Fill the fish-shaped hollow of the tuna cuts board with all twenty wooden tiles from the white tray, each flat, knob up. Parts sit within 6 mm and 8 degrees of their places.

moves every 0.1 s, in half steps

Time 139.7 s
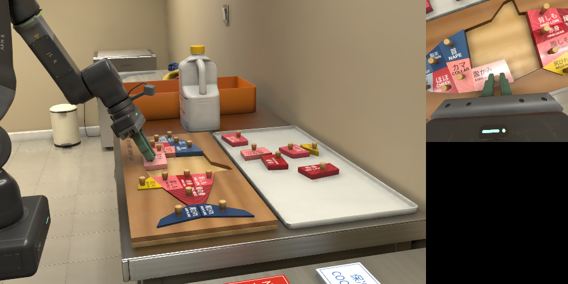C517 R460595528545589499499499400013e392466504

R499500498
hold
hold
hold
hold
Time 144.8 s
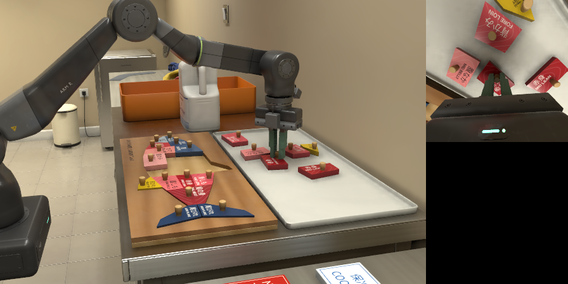C517 R540598534500600500585500447013e454508519

R496458499
R481440499500504500500
R464434497500512500500
R446444498500534500500
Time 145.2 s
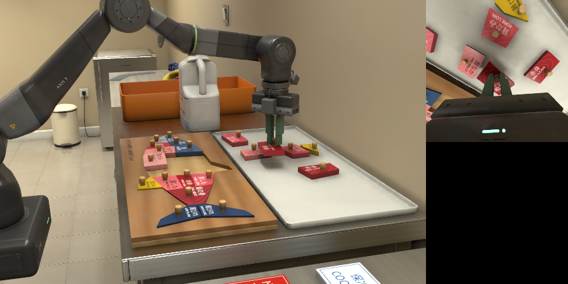C517 R537587534500600500582500443013e449501518

R435466497500558500500
R437484496500570500500
R445494496501576502500
R449498497501578502500
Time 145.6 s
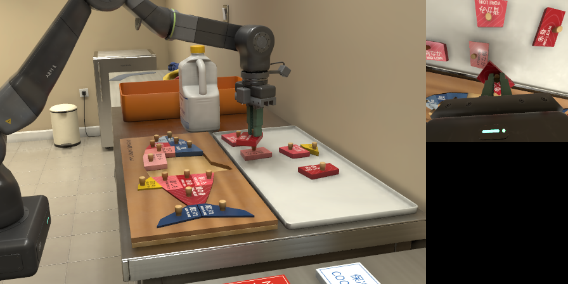C517 R524582534500600500546500411013e439491516

R451498497500578500500
R450496499500578500500
R449498497500578500500
R451500497500578500500
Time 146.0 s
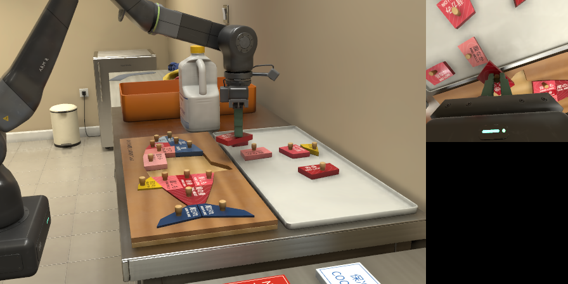C517 R513582533500600500489500401013e431485514

R452498498500578500500
R452498498500578500500
R451498497500578500500
R451498497502578501500
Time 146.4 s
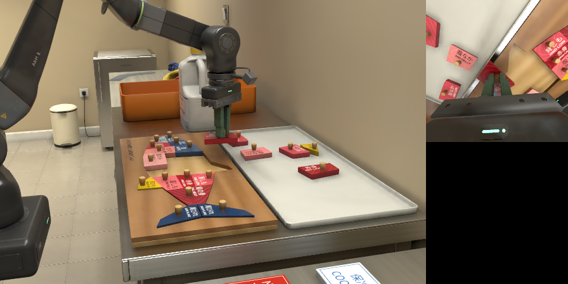C517 R503583533500600500436500423013e424480513

R452498498502578499500
R451498497500578500500
R451498497500578500500
R451498497501578502500
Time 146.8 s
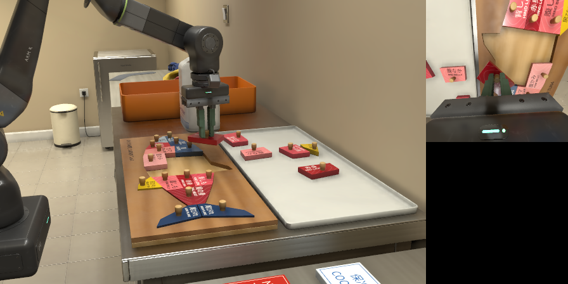C517 R493583533500600500404500471013e417475511

R452498498501578502500
R448500498500580500500
R441504497500578500500
R432516495500564500500
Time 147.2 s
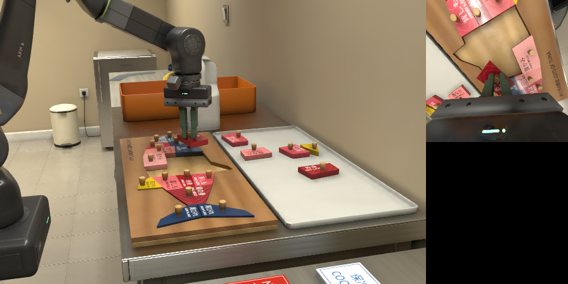C517 R482583532500600500404500529013e409471509

R431528496500548500500
R453536496500528500500
R481534497
R496524499
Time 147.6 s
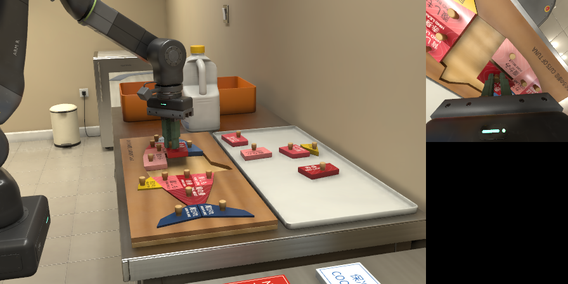C517 R472590532500600500413500550013e406470509

hold
hold
hold
R499500498
R499504496
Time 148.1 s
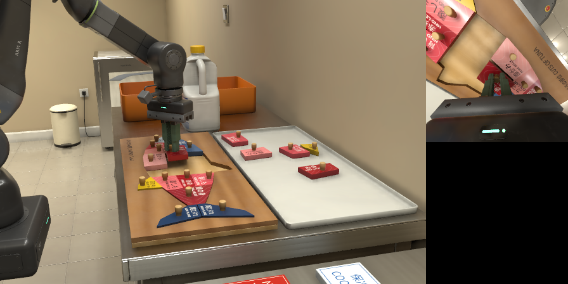C517 R472591532500600500413500550013e407471510

R499508496
R499508498
R498508499
R498510499
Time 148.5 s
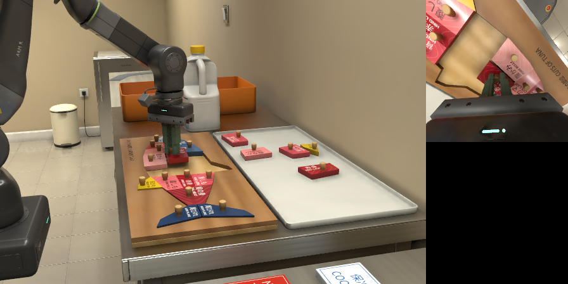C517 R472593531500600500413500550013e408471510

R496510501
R495508503
R493506504
R494504502
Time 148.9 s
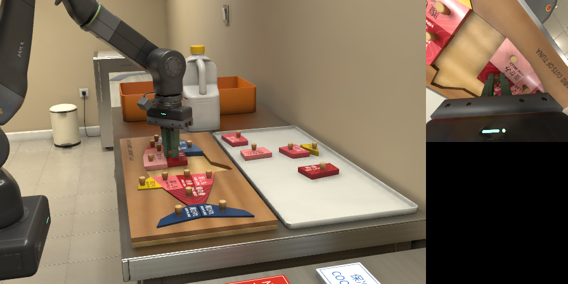C517 R471596532500600500413500550013e409472511

R498502499500500500514
hold
R498500499
hold
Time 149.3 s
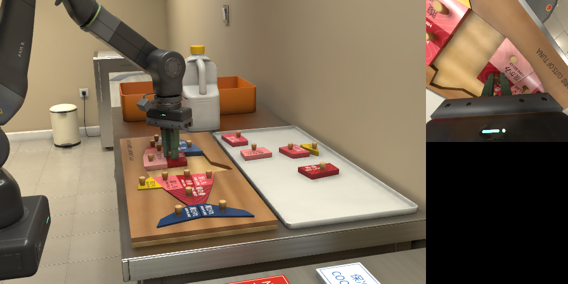C517 R471596532500600500413500550016e409472511

hold
hold
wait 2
R498482499
R502462499
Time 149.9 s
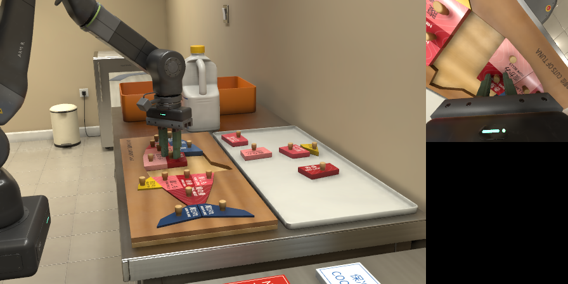C517 R471595532500600500413500550027e408472511

R520448505500498500500
R544448511500494500500
R577464518496478501500
R602480524494460502500
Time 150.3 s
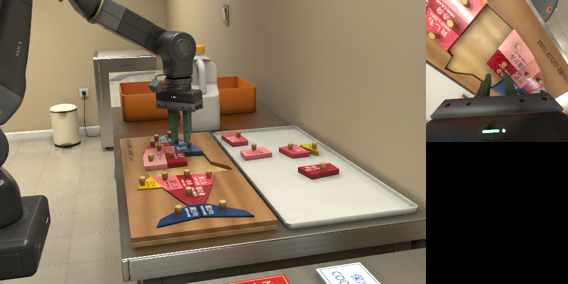C517 R481585535500600499410500543027e410472511

R613494527490446503500
R614498525490438501500
R613500527490436501500
R613498527489434499500
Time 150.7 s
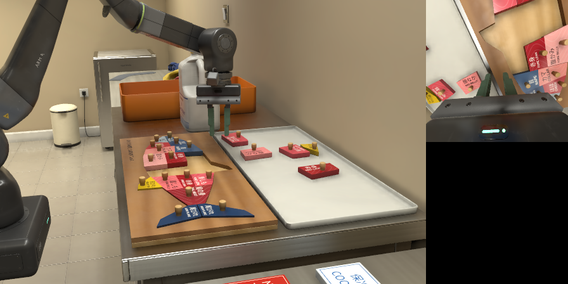C517 R506584541500600492400500501027e427484519

R613498527489434497500
R613498526491434496500
R613500526490436494500
R613502526490440492500
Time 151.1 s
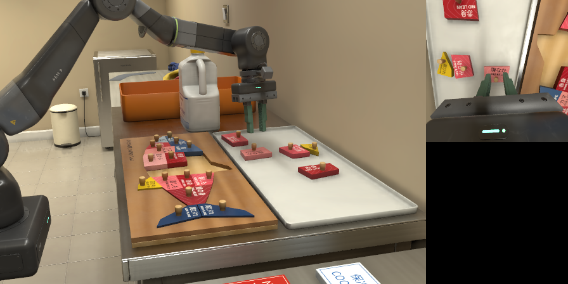C517 R530584547507599485411500453027e442499527

R602508524494454493500
R588516520497470497500
R561522512499484496500
R536524509
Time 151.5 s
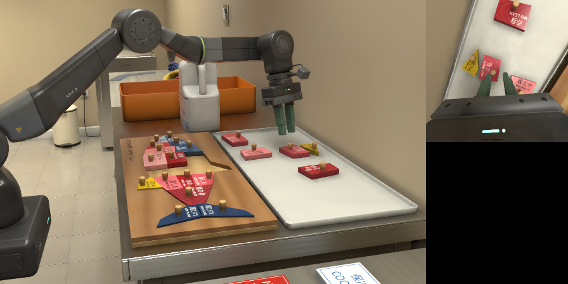C517 R549588551513598484426499433027e454517532

R513512503
R502504499500500500500
hold
hold
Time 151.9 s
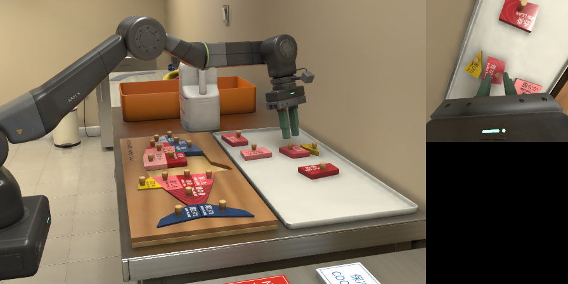C517 R551590552514598484426500433027e456520533

R498518499
R499536498
R499538498
R497526497
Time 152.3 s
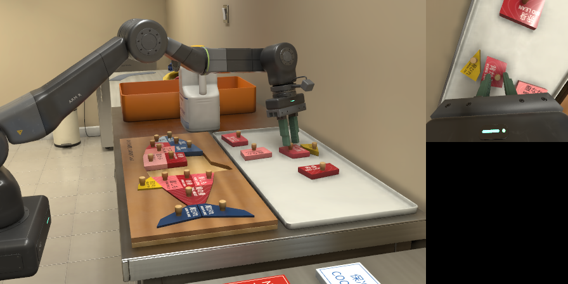C517 R552596552514598484426500433027e457522533

R497510497
R498500499
hold
R498498499500500500473
hold
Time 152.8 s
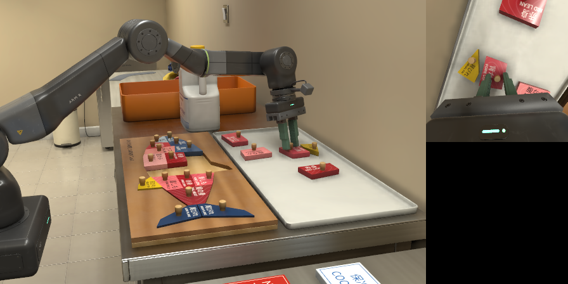C517 R551597552514598484426500433027e457522533

hold
hold
hold
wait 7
R499480496
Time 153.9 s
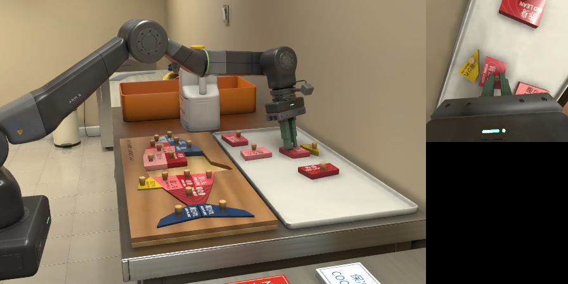C517 R551597552514598484426500433012e457522533

R497460497
R486442493502496499500
R471434491500490500500
R453442486500470500500
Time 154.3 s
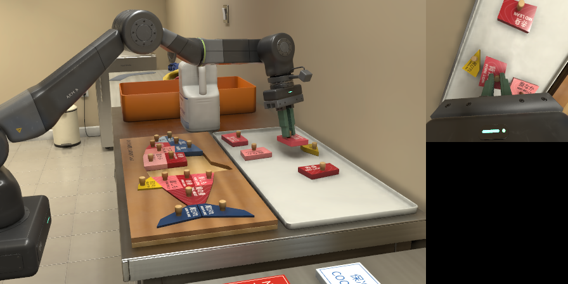C517 R549587551515598485429500430012e453514531

R441464483500448500500
R443482482500434500500
R450492484500428500500
R455498487500426500500
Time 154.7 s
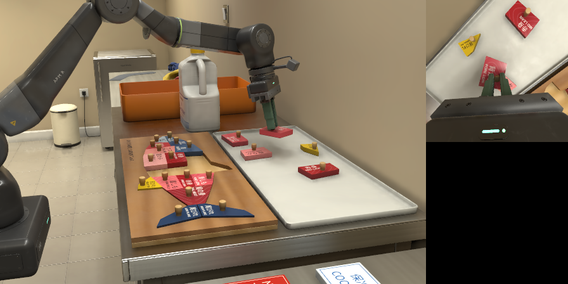C517 R537582548520598493467500406012e441497525

R457498487500424500500
R455498487500424500500
R455498485500426500500
R455498485500426500500
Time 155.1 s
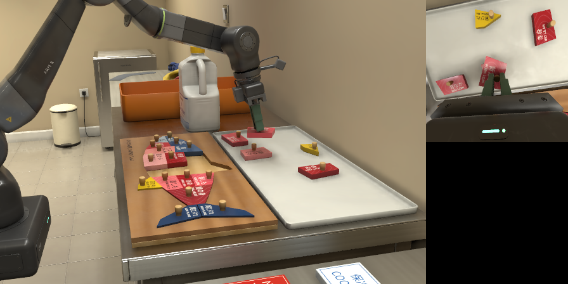C517 R528582545521598505522500403012e434488519

R457498487500424500500
R456498489498424501500
R455498487498424501500
R455498487500424500500
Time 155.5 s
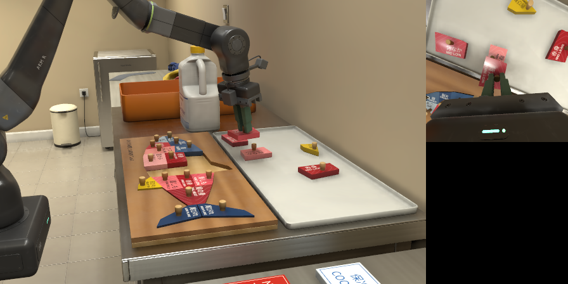C517 R519582543515598515571500430012e429483514

R457498487500424500500
R455498487500424500500
R455498485500426500500
R455498485500426500500
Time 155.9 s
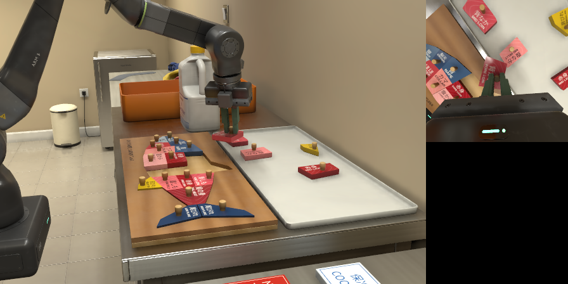C517 R509582540505598521598500478012e426480511

R455498487500424500500
R451500486500422500500
R446506484500424500500
R439518481498438501500
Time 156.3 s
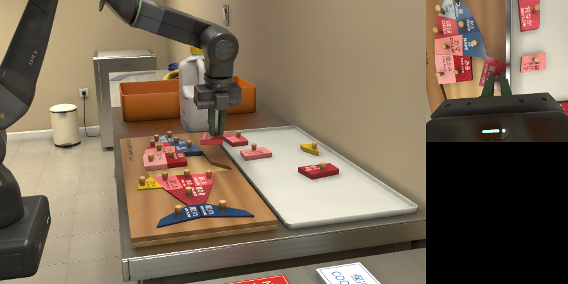C517 R499583537493598520594499534012e424478509

R437528482498454501500
R458534489500476500500
R482534495500492500500
R498524499
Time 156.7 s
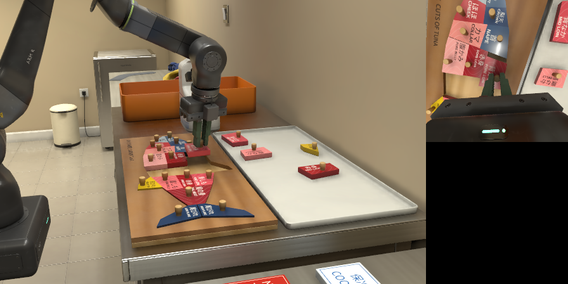C517 R490590534489598518584500554012e423478509

hold
R498498499
hold
hold
